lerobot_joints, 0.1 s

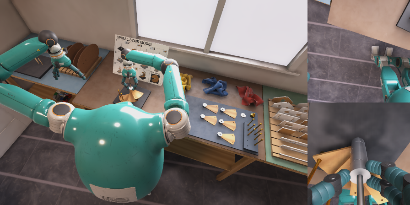R joints 100 20 -84 66 109 -89 150, 445 39 113, -27 -3 -96, 7 -100 1, 19, tips 0 -19 145, 12 17 146, -12 17 147. L joints 88 100 -50 123 -63 102 -40, 321 331 326, 0 0 -100, 0 -100 0, 126, tips 0 75 145, 12 -74 147, -12 -74 147. Torso joints 476. Base. Camera -289 -164 992, 57 3 -82, 6 -100 0
{"right_j1.pos": 99.9, "right_j2.pos": 20.4, "right_j3.pos": -84.2, "right_j4.pos": 65.7, "right_j5.pos": 108.6, "right_j6.pos": -88.6, "right_j7.pos": 150.0, "right_grip.pos": 15, "right_thumb_x.pos": 0.0, "right_thumb_y.pos": -18.8, "right_thumb_z.pos": 144.8, "right_index_x.pos": 11.5, "right_index_y.pos": 16.9, "right_index_z.pos": 146.3, "right_middle_x.pos": -11.5, "right_middle_y.pos": 17.1, "right_middle_z.pos": 146.7, "left_j1.pos": 88.5, "left_j2.pos": 99.9, "left_j3.pos": -49.7, "left_j4.pos": 123.2, "left_j5.pos": -62.5, "left_j6.pos": 102.4, "left_j7.pos": -39.8, "left_grip.pos": 100, "left_thumb_x.pos": 0.0, "left_thumb_y.pos": 75.1, "left_thumb_z.pos": 145.4, "left_index_x.pos": 11.5, "left_index_y.pos": -74.0, "left_index_z.pos": 146.6, "left_middle_x.pos": -11.5, "left_middle_y.pos": -74.0, "left_middle_z.pos": 146.6, "t1.pos": 475.8, "forward.pos": 0.0, "left.pos": 0.0, "turn_left.pos": 0.0}

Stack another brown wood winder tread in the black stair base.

{"right_j1.pos": 99.9, "right_j2.pos": 20.5, "right_j3.pos": -84.2, "right_j4.pos": 65.8, "right_j5.pos": 108.6, "right_j6.pos": -88.6, "right_j7.pos": 150.0, "right_grip.pos": 4, "right_thumb_x.pos": 0.0, "right_thumb_y.pos": -17.8, "right_thumb_z.pos": 144.4, "right_index_x.pos": 11.5, "right_index_y.pos": 16.5, "right_index_z.pos": 145.8, "right_middle_x.pos": -11.5, "right_middle_y.pos": 16.6, "right_middle_z.pos": 146.2, "left_j1.pos": 88.5, "left_j2.pos": 99.9, "left_j3.pos": -49.7, "left_j4.pos": 123.2, "left_j5.pos": -62.5, "left_j6.pos": 102.4, "left_j7.pos": -39.8, "left_grip.pos": 100, "left_thumb_x.pos": 0.0, "left_thumb_y.pos": 75.1, "left_thumb_z.pos": 145.4, "left_index_x.pos": 11.5, "left_index_y.pos": -74.0, "left_index_z.pos": 146.6, "left_middle_x.pos": -11.5, "left_middle_y.pos": -74.0, "left_middle_z.pos": 146.6, "t1.pos": 475.7, "forward.pos": 0.0, "left.pos": 0.0, "turn_left.pos": 0.0}
